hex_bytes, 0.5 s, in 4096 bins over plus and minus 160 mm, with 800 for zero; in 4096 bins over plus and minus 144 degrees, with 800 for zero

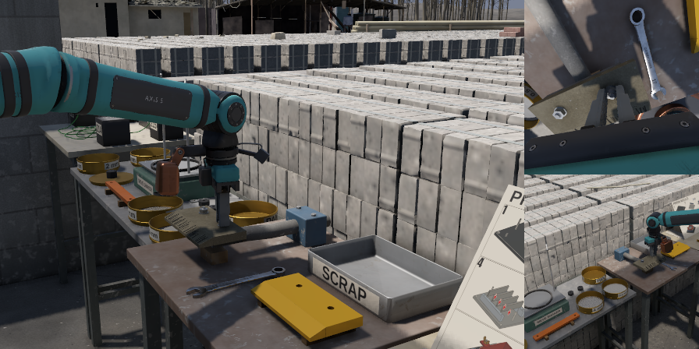R -84 401 1174, 0 100 0, 30 0 -95, 16. Camera 511, 0 25 97, 100 1 0

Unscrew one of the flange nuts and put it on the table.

8007FE800800800794BF6
